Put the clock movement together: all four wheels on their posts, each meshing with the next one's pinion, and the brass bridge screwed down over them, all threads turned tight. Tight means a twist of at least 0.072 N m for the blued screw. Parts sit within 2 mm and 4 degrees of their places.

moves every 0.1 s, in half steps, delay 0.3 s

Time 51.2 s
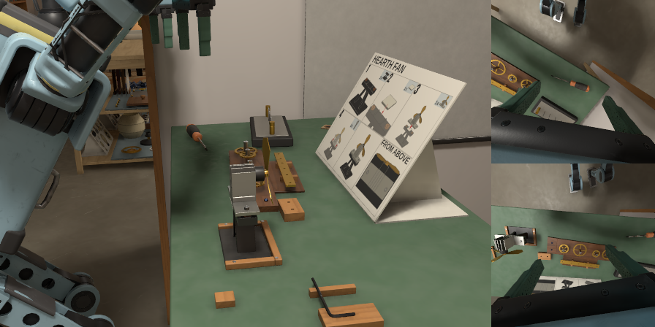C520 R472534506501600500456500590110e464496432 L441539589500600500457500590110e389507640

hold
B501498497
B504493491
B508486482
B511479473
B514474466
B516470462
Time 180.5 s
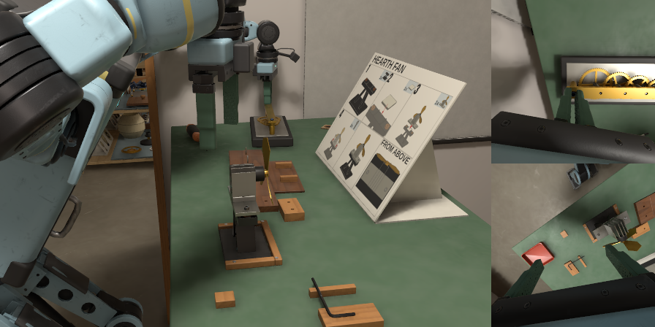C520 R490550413500600500520500598110e449522353 L513591638500600500480500402008e437534625

L500500500500600500500
L500500500500604500500
L500500500500604500500e500500500
L500500500500604500500
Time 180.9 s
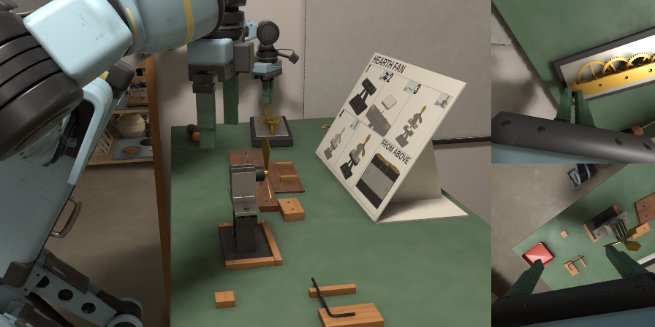C520 R490550413500600500520500598110e449522353 L513591638500600500434500425008e437534625

L500500500502604501500
L500500500502604501500e500504500
L500500500500604500500
L500500500500604500500e500498500
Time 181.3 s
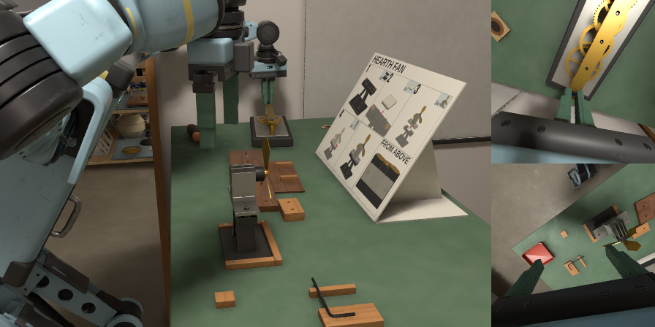C520 R490550413500600500520500598110e449521353 L513591638500600500400500495008e437535626

L500500500500604500500
L500500500500604500500
L500500500500604500500
L500500500500604500500e503500500
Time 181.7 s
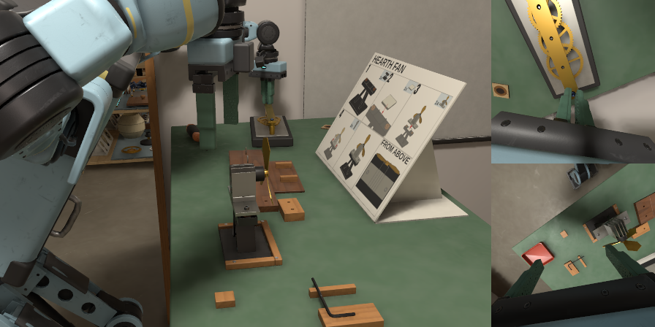C520 R490550413500600500520500598110e449521353 L513591638500600500426500567008e437535626

L500500500500604500500
L500500500502606501500
L500500500502606501500
L500500500500604500500e503500500
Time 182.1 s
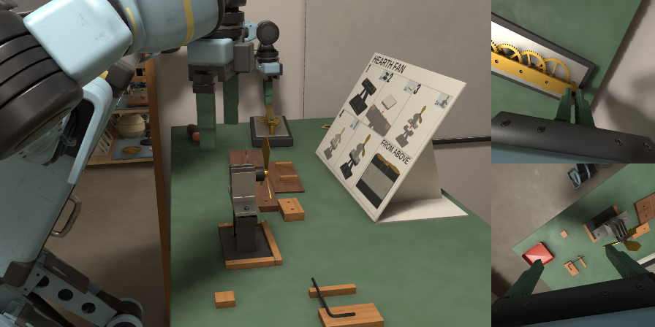C520 R490550413500600500520500598110e449521353 L513591638500600499496501600008e437536626

L500500500500604500500
L500500500501604498500
L500500500501604498500e499498502
L500500500500596500500
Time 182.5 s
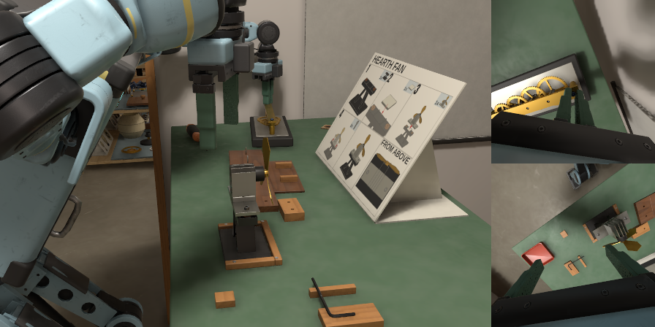C520 R490550413500600500520500598110e449521353 L513591638500600500569500572008e437537626

L500500500500560500500
hold
hold
L500500500500500500500
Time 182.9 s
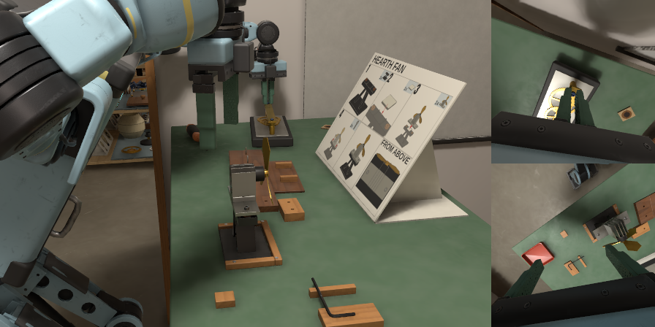C520 R490550413500600500520500598110e449521353 L513592638500600500598500518008e437537626

hold
L500500500500500500510
hold
hold
hold
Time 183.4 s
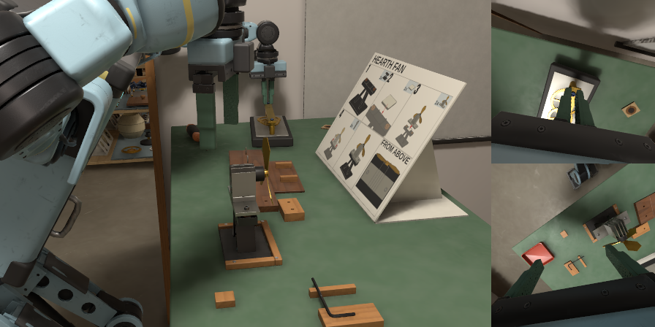C520 R490550413500600500520500598110e449521353 L513592638501600500599499514016e437538626

L500500500500492500500
L500500500500456500500
L500500500500418500500
L500500500500400500500e498494499
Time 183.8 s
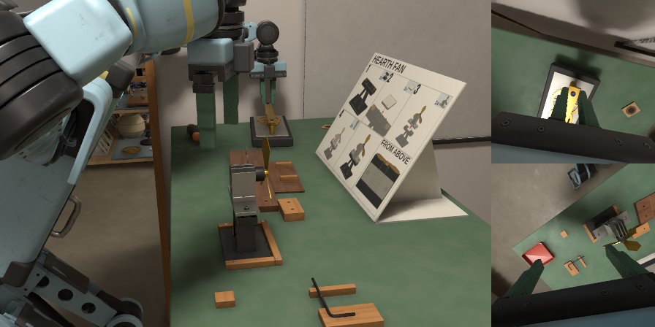C520 R490550413500600500520500598110e449521353 L513592638501600500599499517018e437538626

L500500500500396500500
L501500498500396500500
L500500500498396499500e500496500
L500500500498396499500
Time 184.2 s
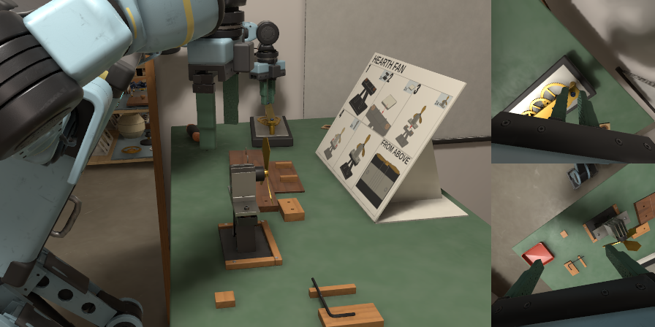C520 R490550413500600500520500598110e449521353 L513591638501600500565499576018e437537626

L500500500500394500500
L500500500499396502500e505494497
L500500500498396499500
L500498500498396499500
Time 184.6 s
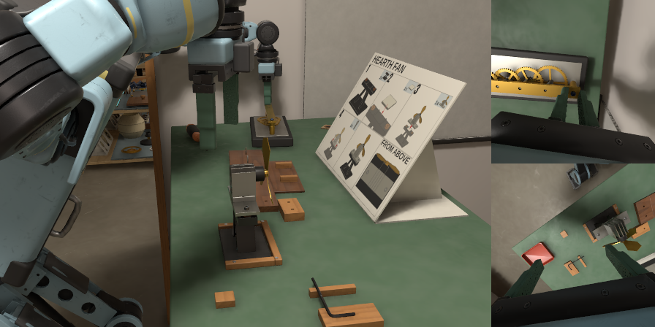C520 R490550413500600500520500598110e449521353 L513592638501600500501500600018e437537626

L499500502500396500500e501494498
L500500500500396500500
L500500500500396500500
L500502500498396499500
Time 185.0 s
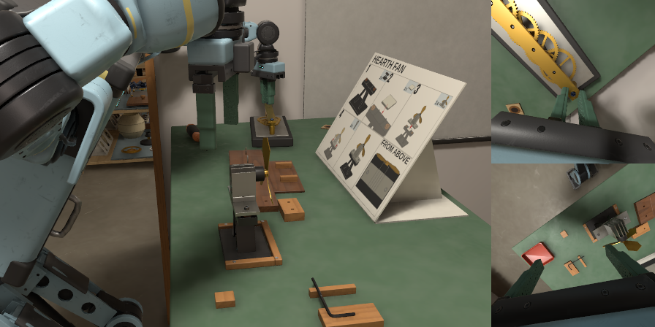C520 R490550413500600500520500598110e449521353 L513591638501600500429500571018e437536626

L500500500498396499500e496492499
L500500500500396500500
L500498500500396500500
L500500500500396500500
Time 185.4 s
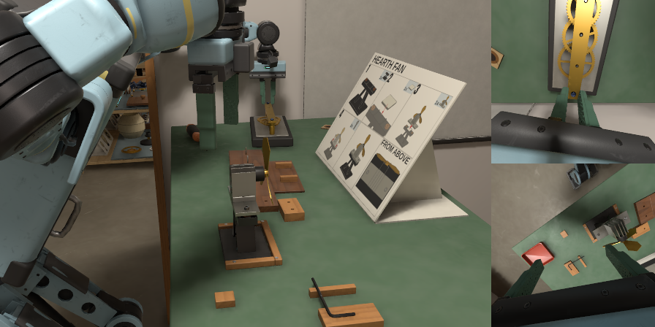C520 R490550413500600500520500598110e449521353 L513592638501600500400501499018e437536626

L500500500498396499500e501490498
L500500500498396499500
L500498500500402500500
L500502500500440500500
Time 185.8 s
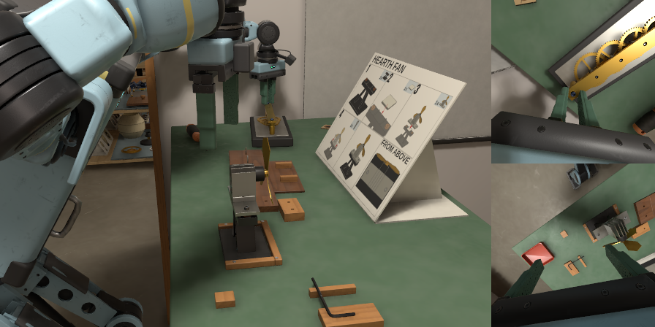C520 R490550413500600500520500598110e449521353 L513592638500600500431500428018e437535626

L500500500500480500500
hold
hold
L500500500500500500482
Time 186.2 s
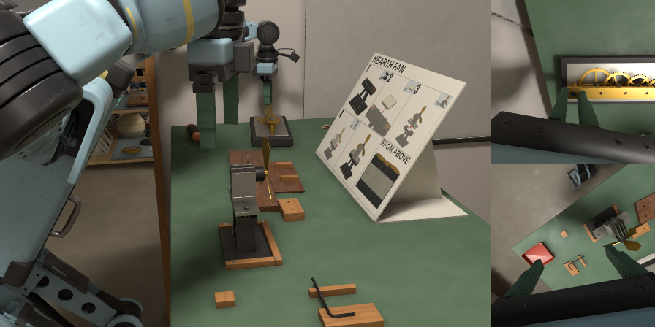C520 R490550413500600500520500598110e449521353 L513592638501600500480500402018e437534625

hold
hold
hold
L500500500500508500500
L500502500500544500500
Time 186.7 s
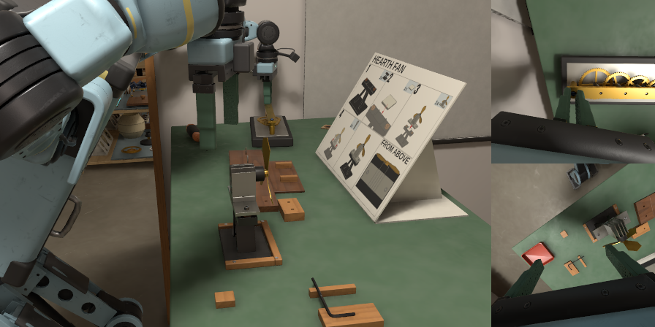C520 R490550413500600500520500598110e449521353 L513591638500600500481500402008e437534625

L500502500500584500500e500500500
L500502500500600500500
L500502500502604501500
L500502500502604501500
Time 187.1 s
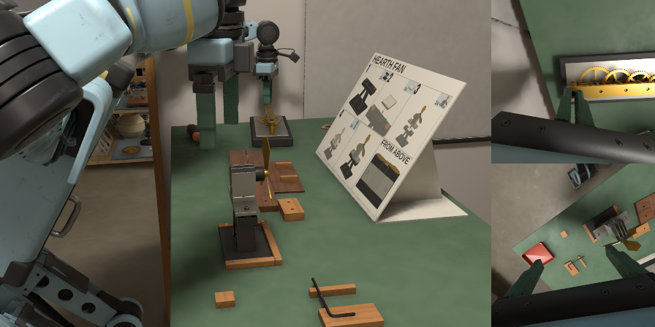C520 R490550413500600500520500598110e449521353 L513591638500600500467500406008e437534625

L500502500500604500500e500500500
L500502500500604500500
L500502500500604500500
L500502500500604500500
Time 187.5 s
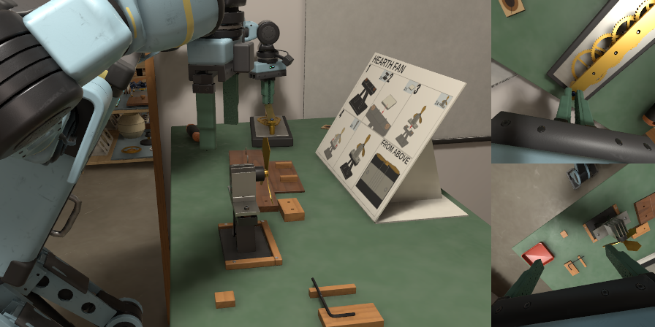C520 R490550413500600500520500598110e449521353 L513591638500600500406500466008e437535626

L500502500500604500500e500498500
L500502500500604500500
L500502500502604501500
L500502500502604501500
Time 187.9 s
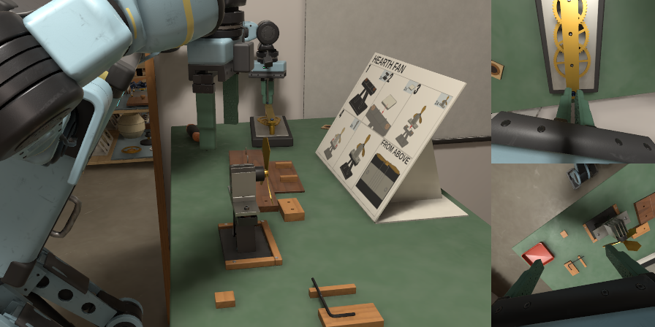C520 R490550413500600500520500598110e449522353 L513591638501600500406501534008e437536626

L500502500502604501500e503502500
L500502500500604500500
L500502500500604500500
L500502500502604501500e503502500
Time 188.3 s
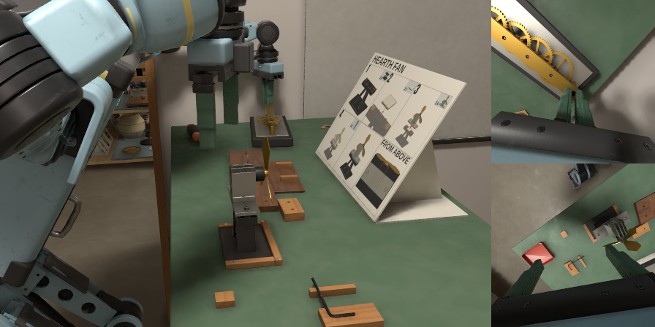C520 R490550413500600500520500598110e449521353 L513591638501600500467500594008e437536626

L500502500502604501500
L500502500500606500500
L500502500500604500500e500498500
L500502500500604500500
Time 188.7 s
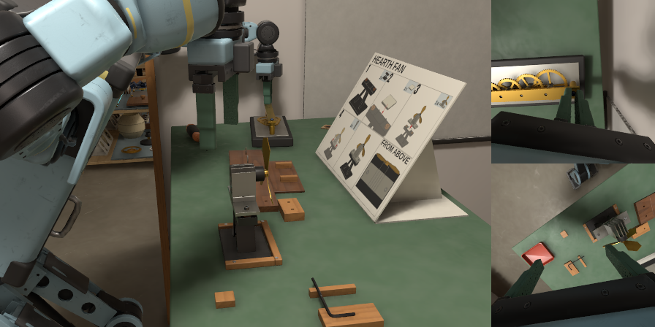C520 R490550413500600500520500598110e449521353 L513591638500600500544500590008e437537626

L500502500502598501500
L500502500502560501500
L500502500500520500500
hold
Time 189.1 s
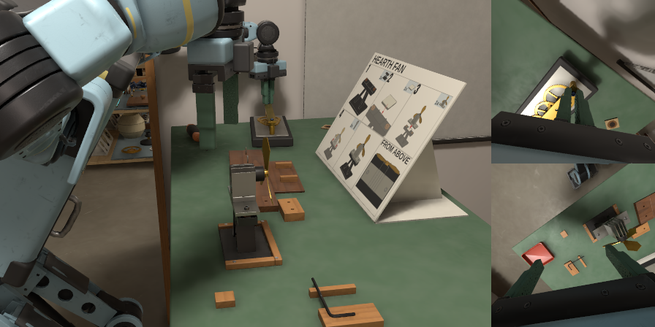C520 R490550413500600500520500598110e449521353 L513592638500600500595500531008e437538626

hold
L500500500500500500510
hold
hold
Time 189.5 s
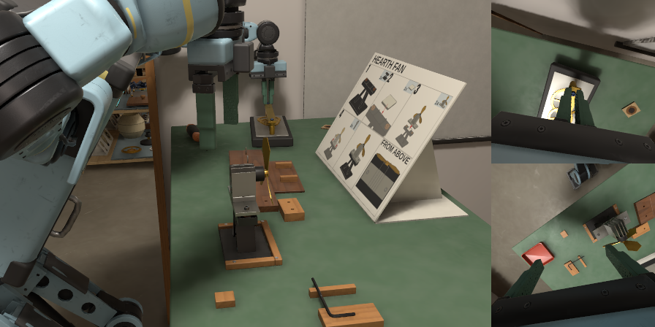C520 R490550413500600500520500598110e449521353 L513592638500600500599500514008e437538626

hold
L500500500500476500500
L500500500500434500500
L500500500500404500500e501494498
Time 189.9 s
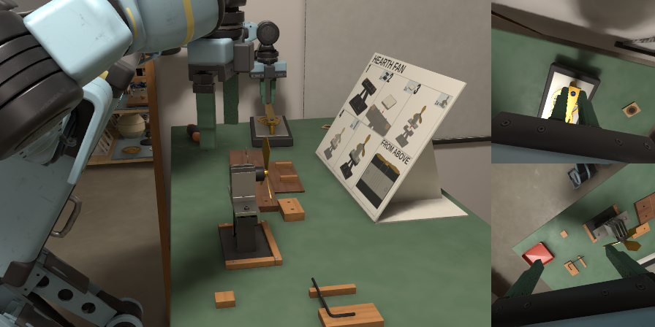C520 R490550413500600500520500598110e449521353 L513592638500600500599500514018e437538626

L500500500500396500500
L500498500498396499500
L500500500498396499500e500494500
L500502500500396500500
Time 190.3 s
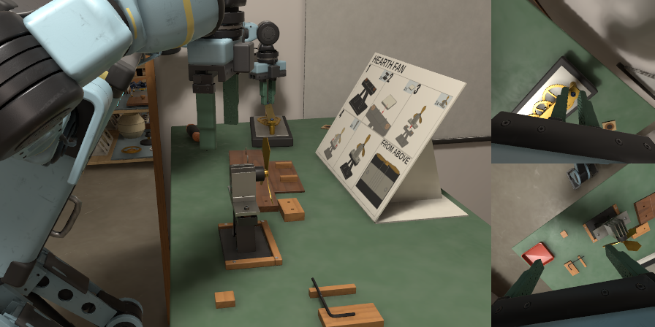C520 R490550413500600500520500598110e449522353 L513592638500600500572500569018e437537626

L501500498500396500500
L500500500500396500500e498496499
L500498503500396500500
L500498500498396499500
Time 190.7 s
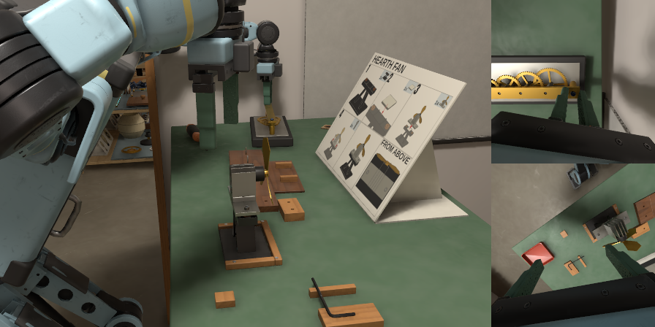C520 R490550413500600500520500598110e449521353 L513592638500600500511500599018e437537626

L500500500498396499500e500496500
L500502500500396500500
L500500500500396500500
L500500500498394499500e500496500
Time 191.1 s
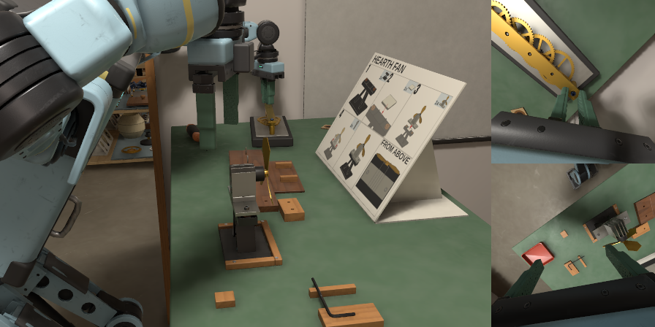C520 R490550413500600500520500598110e449521353 L513591638501600500429500571018e437536626

L499500502498394499500
L500498500500396500500
L500500500500396500500e500490497
L500500500500396500500
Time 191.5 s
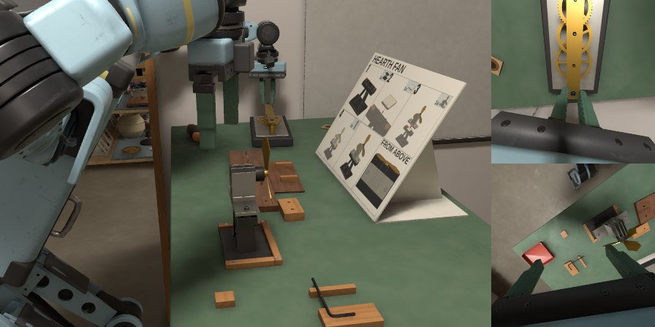C520 R490550413500600500520500598110e449521353 L513592638501600500400501508018e437536626

L500500500498396499500
L500500500498396499500
L500500500500396500500e500490497
L500500500500420500500
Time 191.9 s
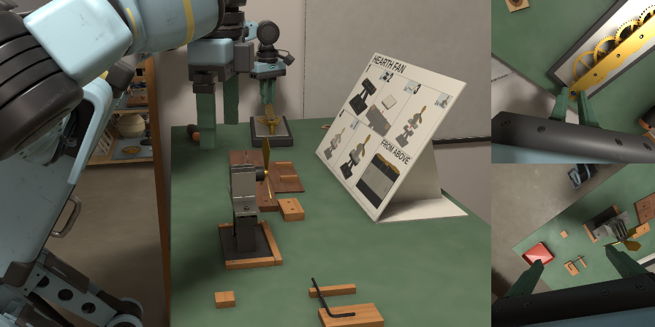C520 R490550413500600500520500598110e449521353 L513591638500600500424500435018e437534625

L501498498500462500500
L500500500
hold
hold
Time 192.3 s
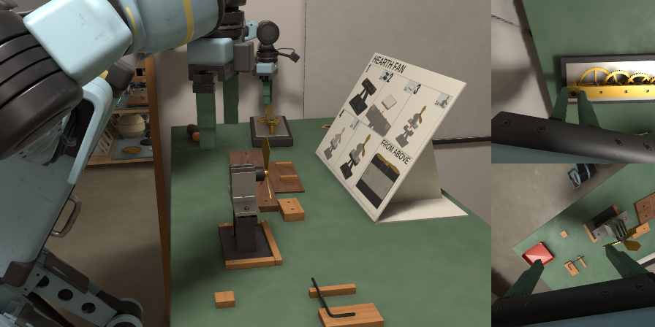C520 R490550413500600500520500598110e449521353 L513591638500600500480500402018e437533625

L500500500500500500482
hold
hold
hold
L500500500500524500500
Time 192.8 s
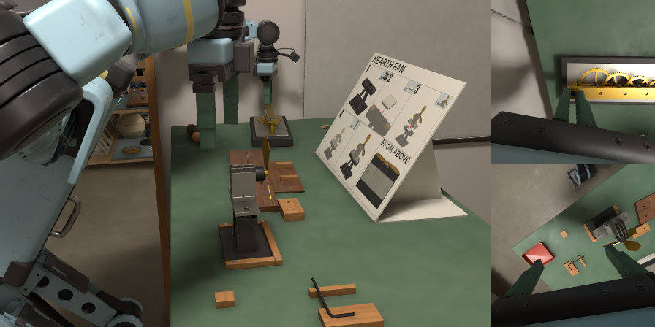C520 R490550413500600500520500598110e449521353 L513591638500600500481500402008e437533625

L500500500500566500500
L500500500500594500500
L500500500500604500500e500500500
L500500500500604500500
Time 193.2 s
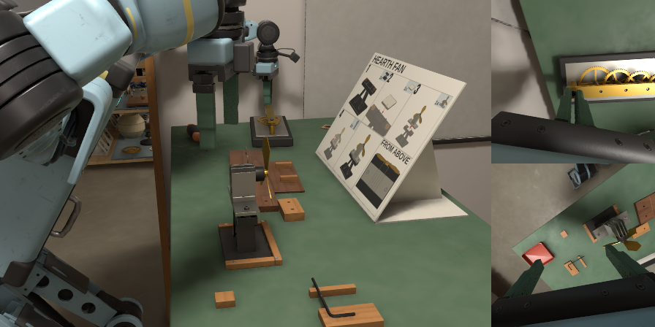C520 R490550413500600500520500598110e449521353 L513591638500600500458500409007e437534625

L500500500500604500500
L500500500500604500500
L500500500500604500500e500502500
L500500500500604500500
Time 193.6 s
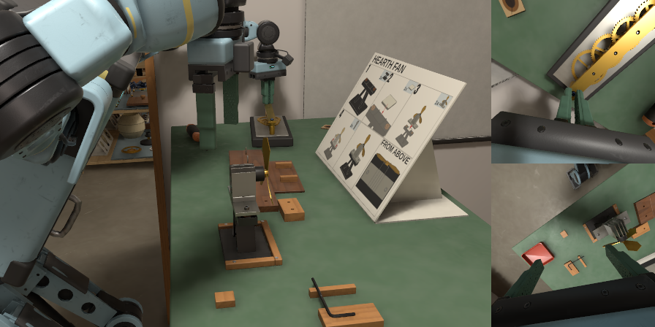C520 R490550413500600500520500598110e449521353 L513591638500600500406500466007e437535626

L500500500502604501500
L500500500500588500500e500500500
L500500500500560500500
L500500500500542500500
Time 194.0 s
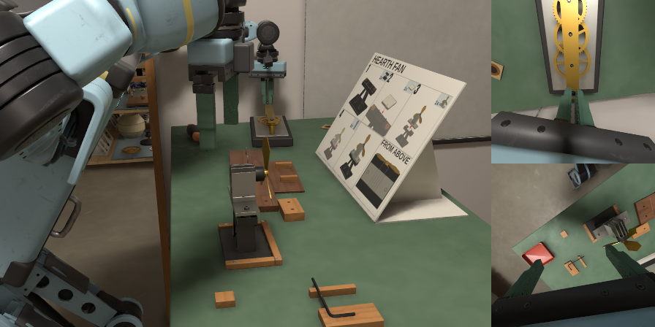C520 R490550413500600500520500598110e449522353 L513591638500600500406500534007e437535626

L500500500500536500500
L500500500500534500500
L500500500500534500500
L500500500500550500500
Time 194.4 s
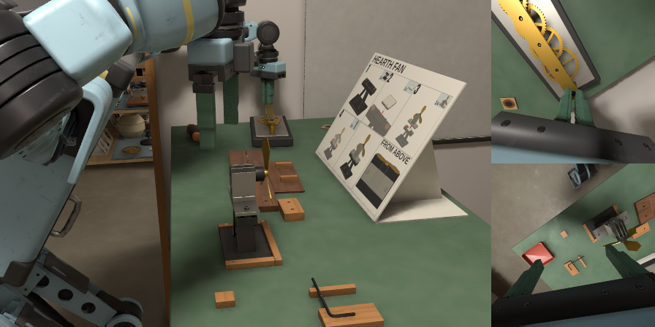C520 R490550413500600500520500598110e449521353 L513591638500600500430500571007e437536626

L500500500501578498500e499500502
L500500500501596498500
L500500500502602501500
L500500500502604501500e506502500
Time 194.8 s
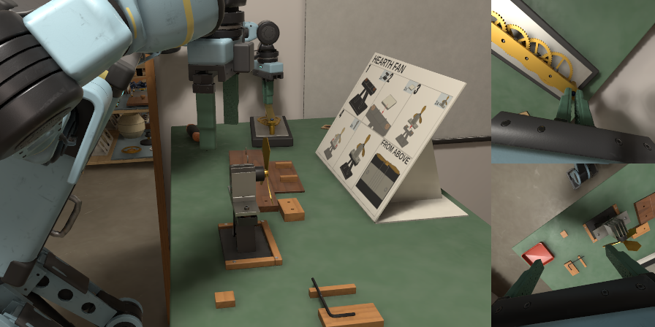C520 R490550413500600500520500598110e449521353 L513591638500600500459500591007e437537626

L500500500500604500500
L500500500500588500500
L500500500500560500500e501494498
L500500500500542500500
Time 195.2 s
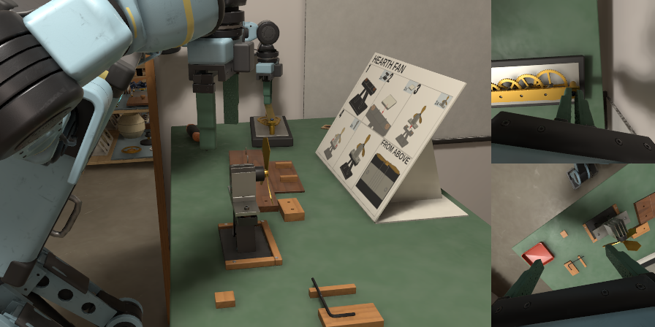C520 R490550413500600500520500598110e449521353 L513591638500600500535500594007e437537626

L500500500500536500500
L500500500500534500500
L500500500500534500500
L500500500500550500500
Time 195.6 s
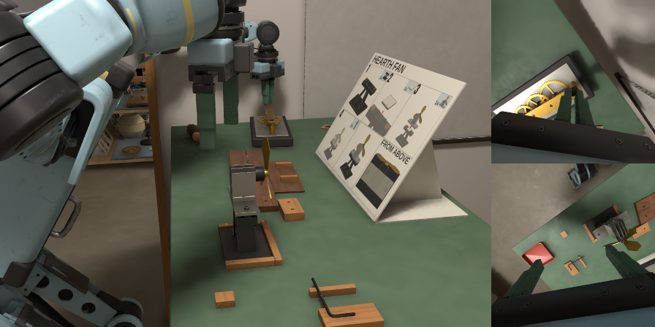C520 R490550413500600500520500598110e449522353 L513591638500600500575500566008e437537626

L500500500500578500500
L500500500501574498500
L500500500501538498500
hold
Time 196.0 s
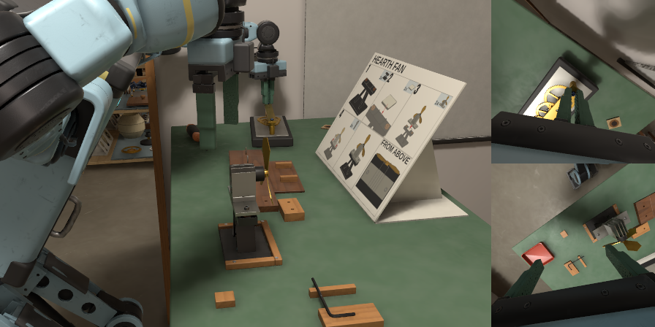C520 R490550413500600500520500598110e449522353 L513592638500600499592500539008e437538626

hold
L500500500500498500512
hold
hold
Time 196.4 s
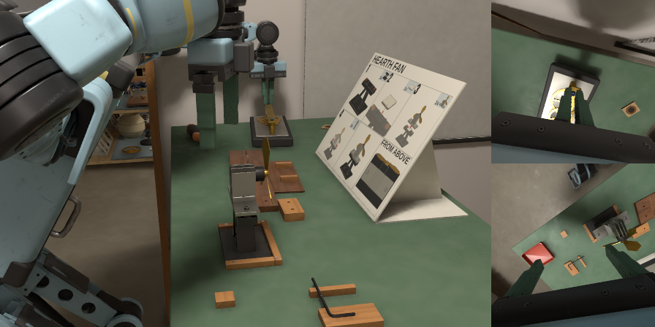C520 R490550413500600500520500598110e449522353 L513592638501600500599499514008e437538626

hold
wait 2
L500484500500500500535e503484497
L500468497e503482497
L494456476e494482500
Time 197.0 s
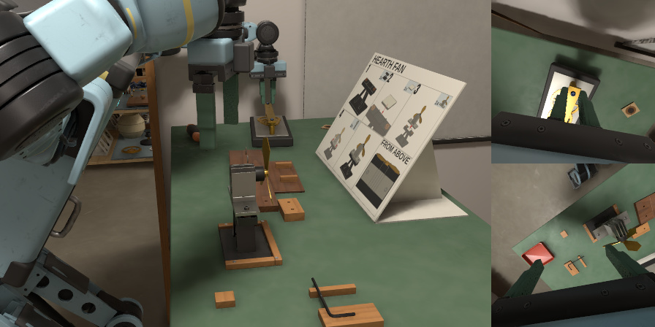C520 R490550413500600500520500598110e449522353 L513592638501600500599499515020e437538626

L484458451
L475466428497498500500
L470480413494494500500
L468492406493494499500
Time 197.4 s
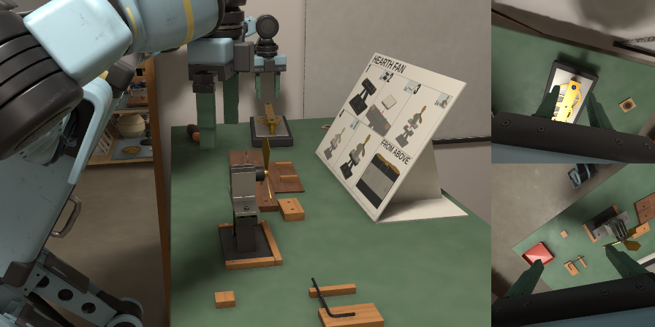C520 R490550413500600500520500598110e449522353 L512584635501600500599499515055e435534627

L467498404493494499500
L461500405493494499500e481498507
L453500411492494501500
L434500429492494501500
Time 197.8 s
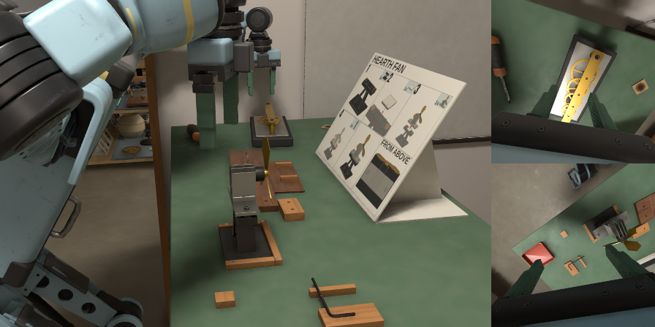C520 R490550413500600500520500598110e449522353 L507581618502600497598499518055e430535628

L418500455493492499500
L410498490493492499500
L408498520492494501500
L412500543492494501500
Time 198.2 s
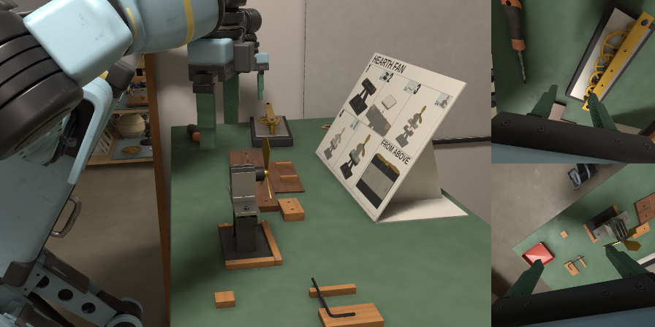C520 R490550413500600500520500598110e449521353 L494581598503600493597499523055e420537632

L417500552492494501500
L420504558494494500500
L420510558494494500500
L428524552
